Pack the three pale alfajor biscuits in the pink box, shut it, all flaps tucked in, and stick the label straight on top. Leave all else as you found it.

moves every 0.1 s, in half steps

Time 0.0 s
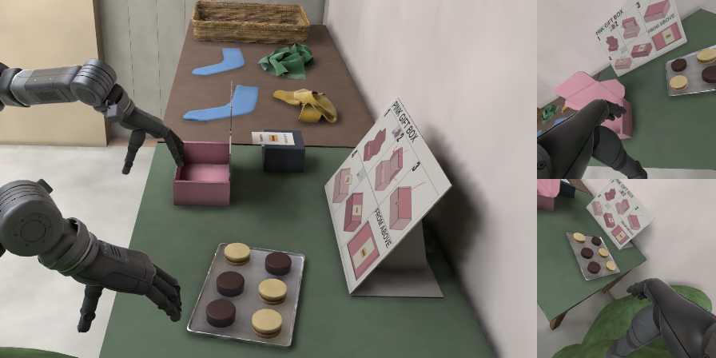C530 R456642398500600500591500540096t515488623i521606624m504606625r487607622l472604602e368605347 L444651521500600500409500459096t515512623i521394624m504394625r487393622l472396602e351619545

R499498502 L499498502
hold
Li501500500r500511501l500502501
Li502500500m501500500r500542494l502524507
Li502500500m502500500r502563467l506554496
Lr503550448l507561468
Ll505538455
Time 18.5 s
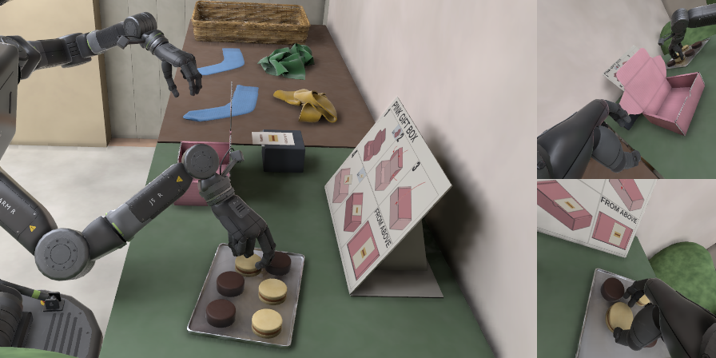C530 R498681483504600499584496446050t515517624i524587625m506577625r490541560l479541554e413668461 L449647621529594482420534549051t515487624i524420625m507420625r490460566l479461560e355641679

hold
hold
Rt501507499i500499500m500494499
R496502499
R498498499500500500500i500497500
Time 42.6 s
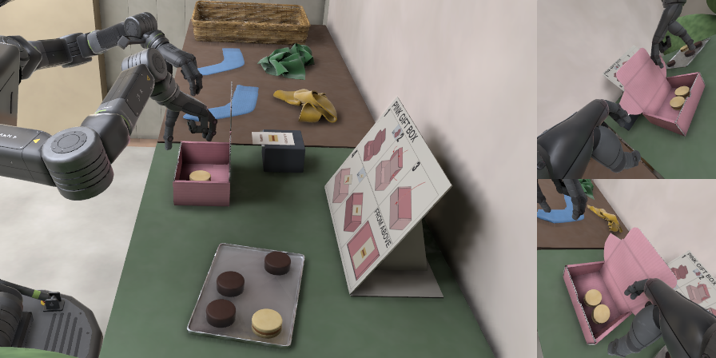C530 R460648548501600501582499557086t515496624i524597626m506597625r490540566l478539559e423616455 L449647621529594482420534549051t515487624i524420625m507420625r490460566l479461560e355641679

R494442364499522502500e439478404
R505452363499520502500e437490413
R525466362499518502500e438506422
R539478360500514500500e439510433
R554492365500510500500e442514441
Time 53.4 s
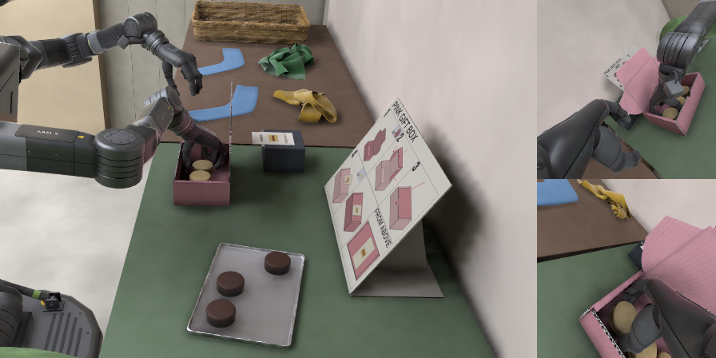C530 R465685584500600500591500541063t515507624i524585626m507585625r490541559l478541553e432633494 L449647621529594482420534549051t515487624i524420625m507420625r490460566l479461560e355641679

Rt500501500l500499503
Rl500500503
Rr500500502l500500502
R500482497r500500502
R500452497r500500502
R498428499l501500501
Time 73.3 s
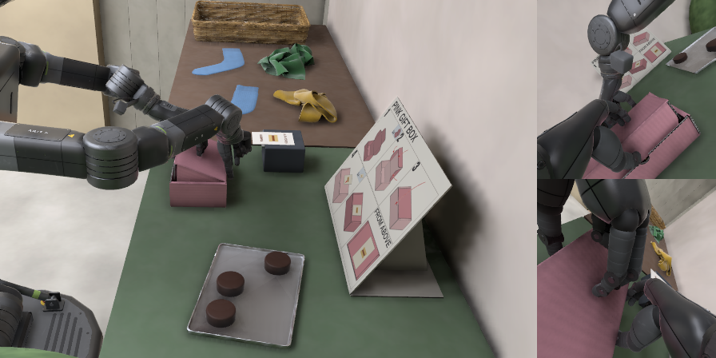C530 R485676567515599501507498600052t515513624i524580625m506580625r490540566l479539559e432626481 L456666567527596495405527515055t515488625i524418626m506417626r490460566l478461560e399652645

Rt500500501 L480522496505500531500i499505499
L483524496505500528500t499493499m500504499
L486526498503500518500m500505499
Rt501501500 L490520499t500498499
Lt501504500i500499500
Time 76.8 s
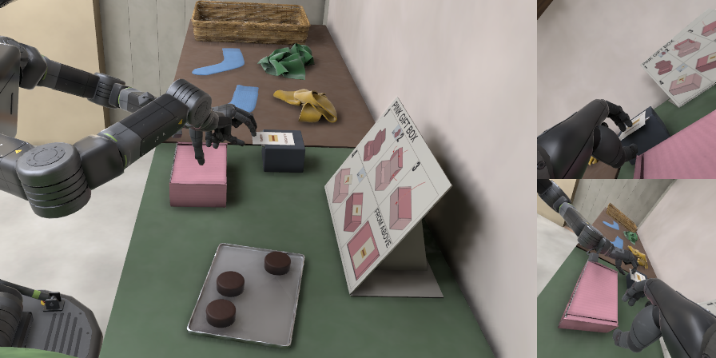C530 R471650538505599516529483594051t515514624i524580625m506580625r490540566l479539559e418617445 L494670601574567504433574496029t515475624i524431625m506431625r490460566l479461560e385663654

L530496505m500504500
L529498503t500495500i500505500m500504500
L517498501t500496500i500505500m500504500
Lt500496500i500505500m500504500
Lt500496500i500505500m500504500
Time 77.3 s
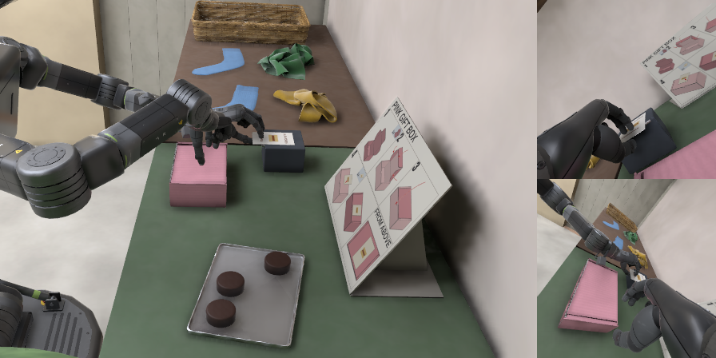C530 R471650538505599516529483594051t515514624i524580625m506580625r490540566l479539559e418617445 L499670602574567504433574496014t515467624i524439625m506438625r490460566l479461560e388663652

Lt500496500i500505500m500504500
Lt500496500i500505500m500504500
Lt500496500i500505500m500504500
Lt500499500i500501500m500504500
Lt500500499m500502500
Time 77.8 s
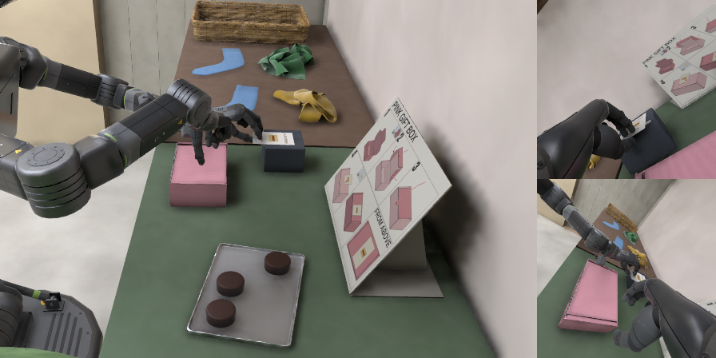C530 R471650538505599516529483594051t515514624i524580625m506580625r490540566l479539559e418617445 L499670602574567504433574496006t515464625i524444626m506443626r490460566l479461560e388663652

Lt500494498i499504499m500502499r500500499l500500499
Lt501488496i498507498m500504498r500500497l501500497
Lt501484495i498509497m500506497
Lm500507496r500500497l501499497
L500502500500500500500t501489496i498510496r500500497l501500497
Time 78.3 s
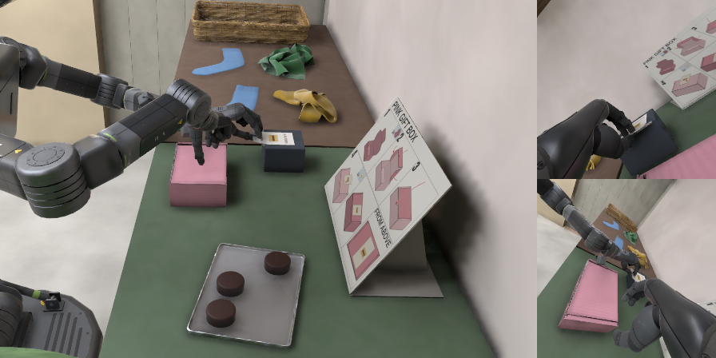C530 R471650538505599516529483594051t515514624i524580625m506580625r490540566l479539559e418617445 L499669602574567504434575496000t515459623i524444626m507443625r490460563l479460556e388662652

Lt501491497m499508496r500500497l500500498
Lm499507497r500500497l500500498
Lr500499497l500500498
Ll500499498
hold
L497504500r500499498l500499498
L492502501e498492506
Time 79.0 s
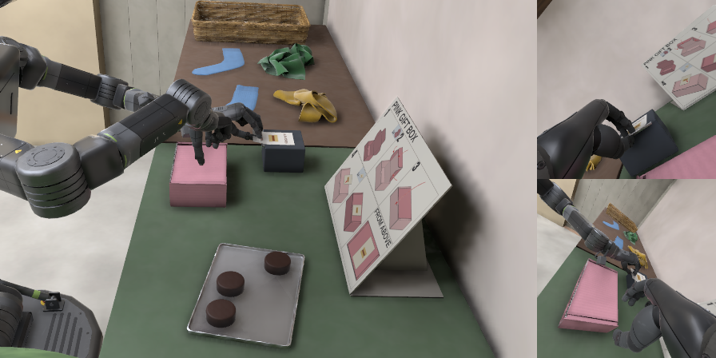C530 R471650538505599516529483594051t515514624i524580625m506580625r490540566l479539559e418617445 L499669602575566504434575496000t515459623i524445626m506444625r490459558l478459552e388663652

L484496500
L477480499r500499499l500499499
L468460494500502500500
L465436483501500490500
L463426466500500479500t501491497r499499499
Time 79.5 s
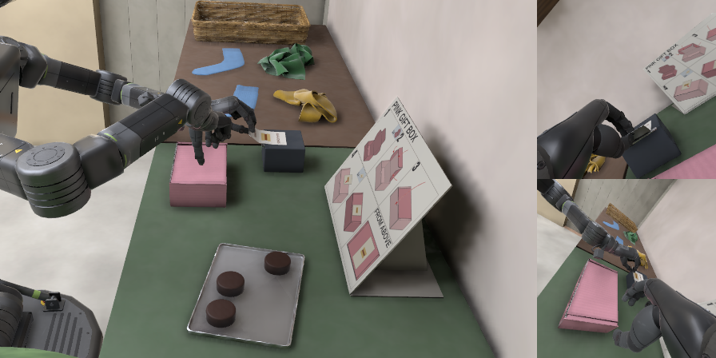C530 R471650538505599516529483594051t515514624i524580625m506580625r490540566l479539559e418617445 L494662601576565504436576496000t515458623i523448625m506446624r490458556l478458551e386660655

L449436449502500470500e498518490
L429450438501500467500e492530488
L406476434502500470500e482544485
L389494433500500472500e471554481
L381506436502500473500e467558477
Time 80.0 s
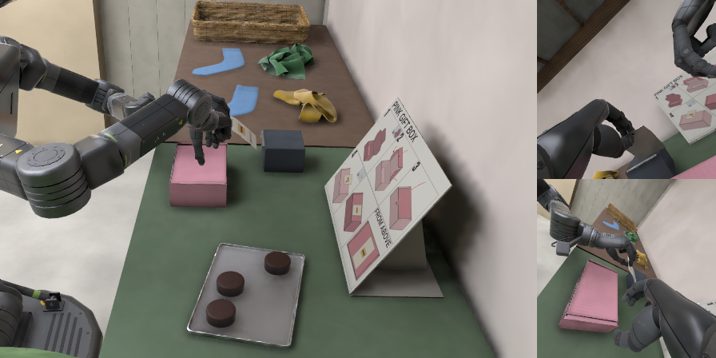C530 R471650538505599516529483594051t515514624i524580625m506580625r490540566l479539559e418617445 L475652586590544505457590498000t515458623i523448625m506446624r490457556l478458551e383669651

R499500504498500499500 L387508439502500476500e469556474
R507510519490496499500 L407514440501500480500e479552466
R519518540480490499500 L433518443500500484500e488542461
R526528559469484500500 L463528448
R530532567466482500500 L485534459
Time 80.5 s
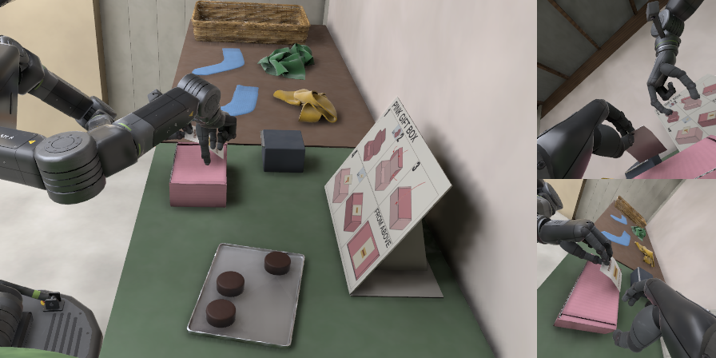C530 R475653544504600504523495597051t515514624i524580625m506580625r490540566l479539559e424615456 L456656571596529505471596498000t515458623i523448625m506446624r490457556l478458551e378680643

R527528562469484500500 L492536472
R520522548474488499500 L492532485
R509510526484492497500 L492518494
R502502510
hold
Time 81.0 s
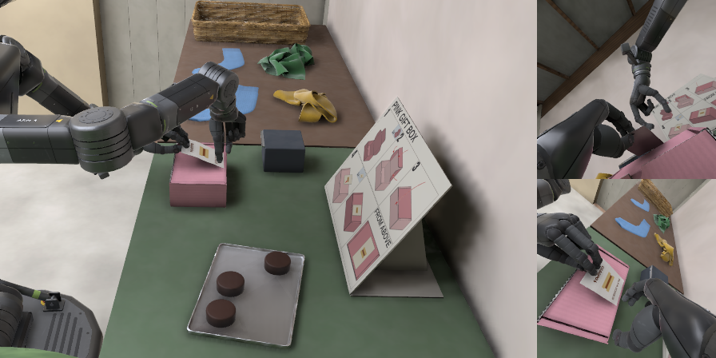C530 R479658554505599486513513598051t515514624i524580625m506580625r490540566l479539559e430613475 L454662567596529505471596498000t515458623i523448625m506446624r490457556l478458551e377684639

hold
hold
R484514516500500503500 L496500502493504499500
R471530531500502506500 L493502502488506498500t500490496i499506498m500503499
R469536534500500506500e504514514 L490510502490504499500
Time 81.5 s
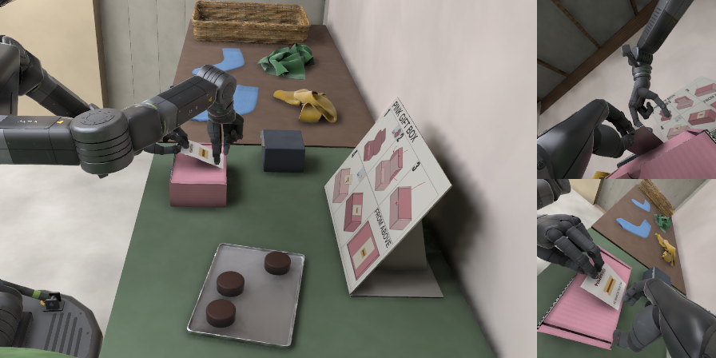C530 R478660555504599486513513598051t515514624i524580625m506580625r490540566l479539559e430615476 L454662567596529502471596496000t515458623i523448625m506446624r490457556l478458551e376684640

R478532526e504508514 L492516501
R488526514502500501500 L491522498497500500500
R493522505 L493522499
R497520500 L494514498
R497520500
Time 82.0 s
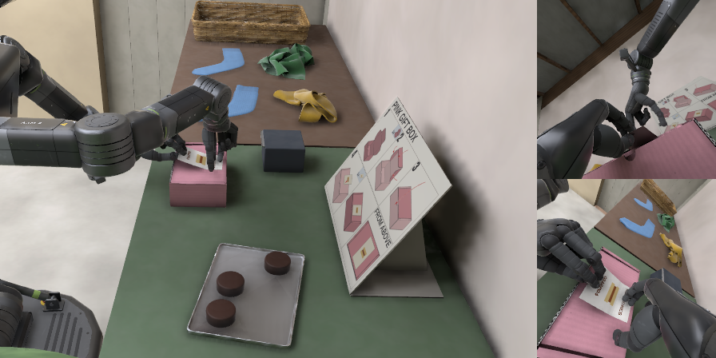C530 R474668560502599487513512598051t515514624i524580625m506580625r490540566l479539559e431617477 L452667567596529500471595493000t515458623i523448625m507446624r490457556l478458551e373686640

R497516497 L498498499
R498514496
Ri500503501m500501501
hold
hold
Ri500504501m501502501 Lt500495498i500503499m500502499
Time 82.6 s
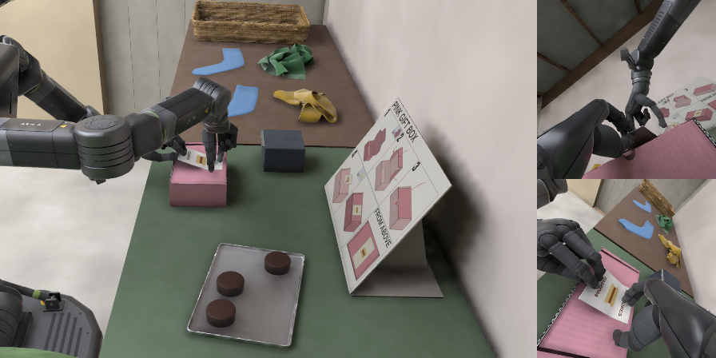C530 R474669561502599489513511599050t515514624i523578625m506579625r490540566l479539559e431618477 L452667567596529500471595493000t515458623i523448625m507446624r490457556l478458551e373686640

Lt501500500i500501500m500501500
Ri501505501 Lt500501500i500499500m500499500
Lt500502500i500498500m500498500
Ri500506500 Lt500502500i500497500m500497500
Ri500506500m500502500 Lt500503500i500497500m500496500
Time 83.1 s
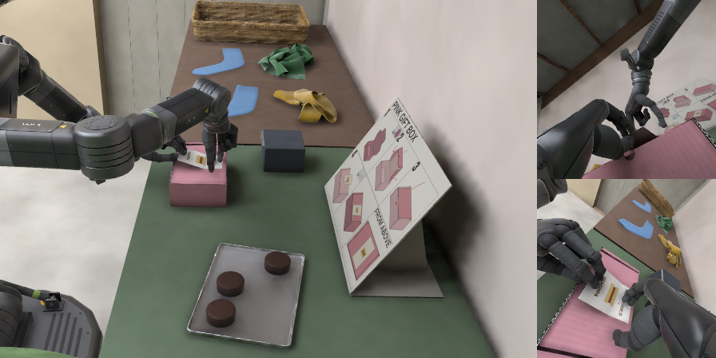C530 R474669560502599489513511599051t515514624i524579625m507580625r490540566l479539559e431618477 L452667567596529500471595493001t514461623i524445625m507443624r490457556l478458551e373686640

Lt501504500i500496500
Lt501504500
Ri500506501
hold
Ri500507501
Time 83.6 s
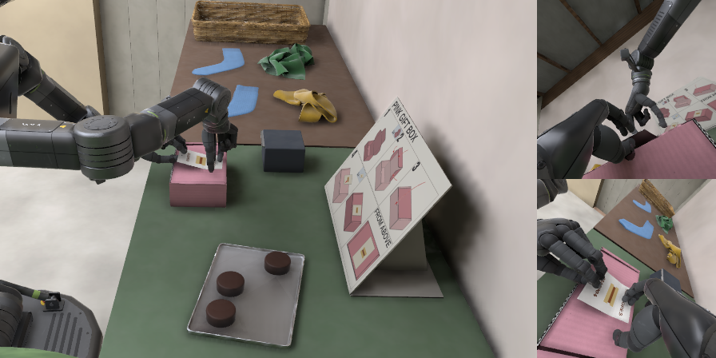C530 R474669560502599489513511599051t515514624i524579625m507581625r490540566l479539559e431618477 L452667567596529500471595493009t514465623i524442625m507441624r490457556l478458551e373686640

Rm500501501
R497514497494500500500i500507500 Lt501499500
hold
L500496500
Rm500501501 L500494500t501499500
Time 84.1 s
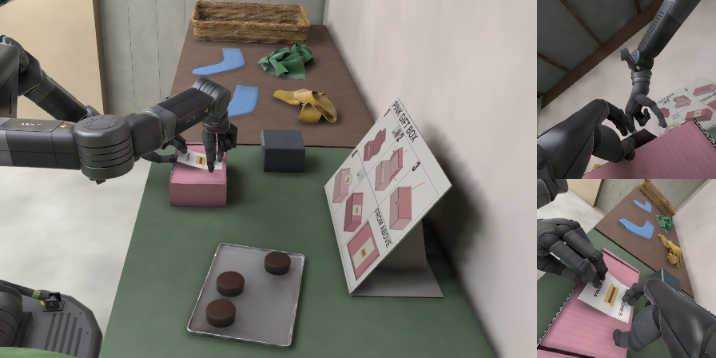C530 R474669560502599489513511599051t515514624i523579625m506581625r490540566l479539559e431618477 L452667567596529500471595493008t515465623i524442625m507441624r490457556l478458551e373686640

Ri501508501 L500492500
L500492500e507494504
Ri501508500 L497494500
L492496501t501499500
L483498499
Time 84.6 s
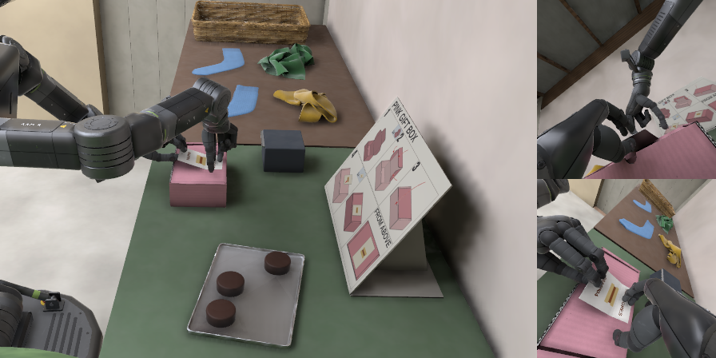C530 R474669560502599489513511599052t515514624i524580625m506581625r490540566l479539559e431618477 L452666567596529500471595493009t515466624i524442625m507441624r490457556l478458551e374685640

Ri501508500 L474498499t501497499
Rm499501501 L463496497
L453492497
R501514496i499504501 L459494499t500498499i500498500r500501502l500501501
Lt499502501m500499501r500501504l500502504
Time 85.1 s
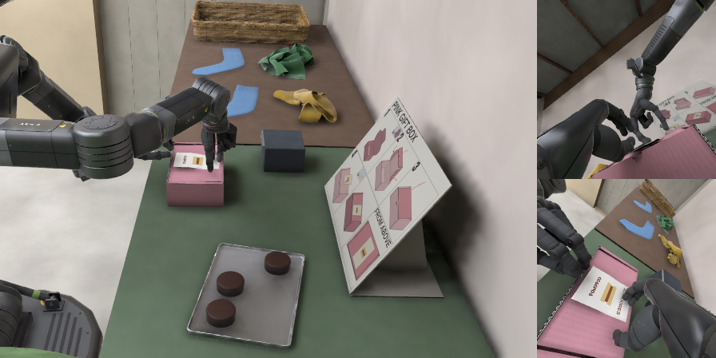C530 R473669561502599489513511599053t515514624i525583625m506580626r490540566l479539559e431618477 L443666567596529500471595493007t516463623i524441625m507441624r490458557l478459551e370687641

Ri499503501 Lt499503501i500498500m500498501r500502508l501503504
Ri499502500 Lt500503501l501501505
Rm500501500 Lr500500504
Ri498502500 Lt500502500r500500502l500500503
Ri498501500m501501500 L499496502t500504500i500497500m500497500r500500502l501501502
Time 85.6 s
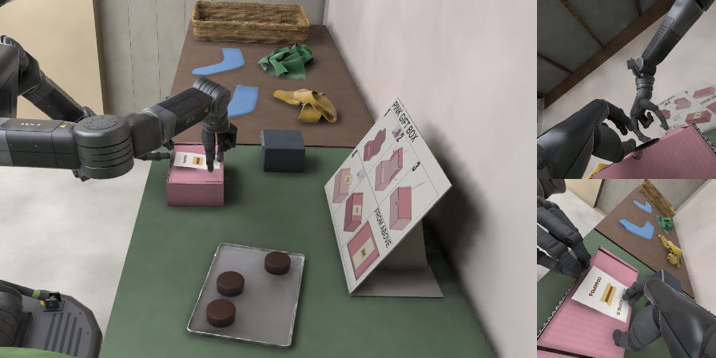C530 R473669561502599489513511599053t515514624i524583625m506580625r490540566l479539559e431618477 L444666567596529500471595493012t515467624i524440625m507439625r490460564l478461558e370687641

R498508496 L496480517t500509500i500491500m500492500l500500502e502486520
R491504495i498500500 L492464538t500513500i500486500m500487500l501500502e497476537
R478504495495502503500i499499501 L492456556t500516500i500484500m500485500e489466553
R460504495496500507500 L492458569e479460566
R450506494497500510500i501498500 L493464583i500495500e468448578
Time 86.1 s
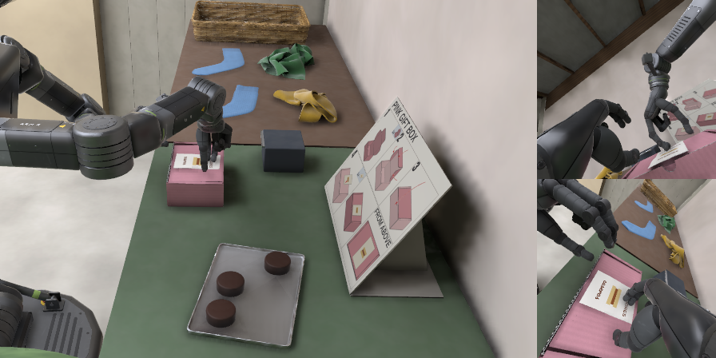C530 R469669560499599488513512598053t515514624i522582626m507581625r490540566l479539559e430617475 L442657579596529500471595493048t515485624i524421625m507422625r490460566l479461560e368681651

R449506496498500509500i501498500 L495472593e456438586
R449506496496500507500 L497474597e449428585
R449506496495498509500i502499500 L498474595e444422579
R450506494497498510500 L499478588e445424566
R453502494498500509500 L499482575e449432551
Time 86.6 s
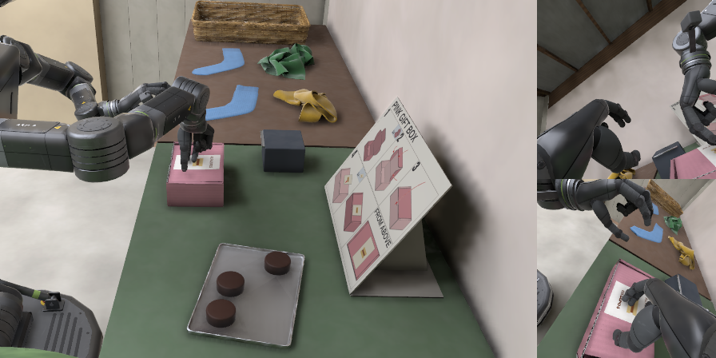C530 R457669560492599487512514598051t515514624i524580625m506579625r490540566l479539559e429616471 L442652603596529500471595493050t515486624i524421625m507421625r490460566l479461560e355663671

R465482494499500504500 L499488544
R481460489501502498500
R501444464512508492500 L497498500
R514446434523514488500e465494408 L497498497
R525452408533520486500m500499500e447508380
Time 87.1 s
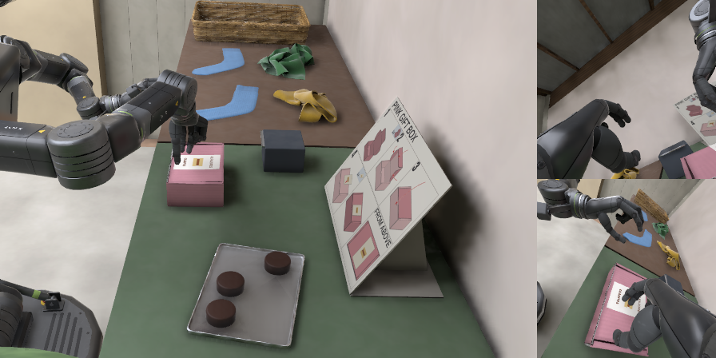C530 R456659551497600497519503598052t515514624i524580625m507581625r490540566l479539559e425613460 L442651607596529500471595493050t515486624i524421625m507421625r490460566l479461560e351658675

R527460403536524486500e436518378
R525466411534522487500
R521472429527518489500
R511484459515510494500
R504494485
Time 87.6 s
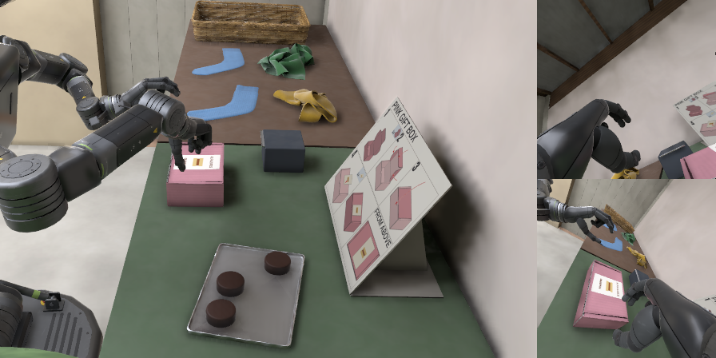C530 R461652535507598520533479592052t515514624i524580625m507580626r490540566l479539559e412618437 L442651607596529500471595493050t515486624i524421625m507421625r490460566l479461560e351658675

hold
hold
hold
hold
hold
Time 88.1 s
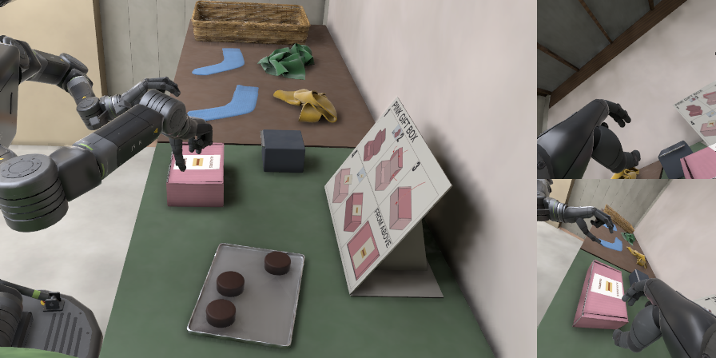C530 R461652535507598520533479592052t515514624i524580625m507580626r490540566l479539559e412618437 L442651607596529500471595493050t515486624i524421625m507421625r490460566l479461560e351658675

hold
hold
hold
hold
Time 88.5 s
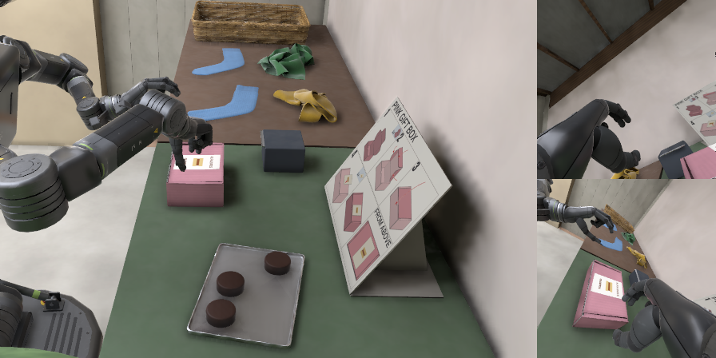C530 R461652535507598520533479592052t515514624i524580625m507580626r490540566l479539559e412618437 L442651607596529500471595493050t515486624i524421625m507421625r490460566l479461560e351658675

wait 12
R498498499
done
